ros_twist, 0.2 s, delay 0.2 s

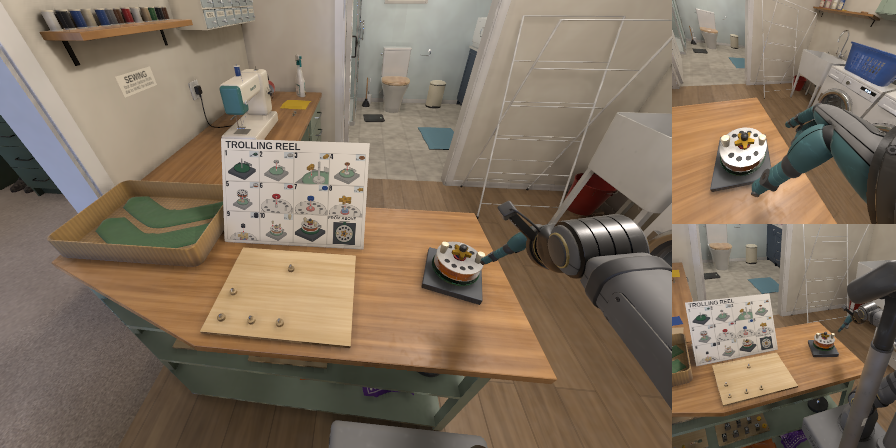R 404 -114 207, 40 31 -86, 62 -79 1, 60, tips 12 -10 103, 13 88 104, 5 37 62. Base. Camera 23 166 567, 76 7 -64, 9 -100 0

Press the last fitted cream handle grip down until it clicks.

twist: {linear: {x: 0.000, y: 0.000, z: 0.000}, angular: {x: 0.00, y: 0.00, z: 0.00}}
gripper: {position: 0.060}
thumb: {thumb_x: 0.000, thumb_y: 0.000, thumb_z: 0.000}
index: {index_x: 0.000, index_y: 0.000, index_z: 0.000}
middle: {middle_x: 0.000, middle_y: 0.000, middle_z: 0.000}
cmd_vel: {linear: {x: 0.000, y: 0.000}, angular: {z: 0.00}}
